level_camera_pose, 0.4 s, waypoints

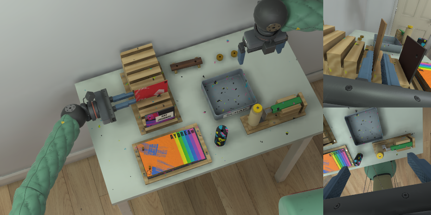R 245 1347 772, 0 100 0, 95 0 30, 110. L -162 1607 757, 95 0 32, 32 5 -94, 16. Base. Camera 1708, -3 91 41, 100 4 0
R561837443500600500595500530110 L460902439595500532532505406016 B500500500

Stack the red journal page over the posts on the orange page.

L466902441594500533533506406016 B500501500
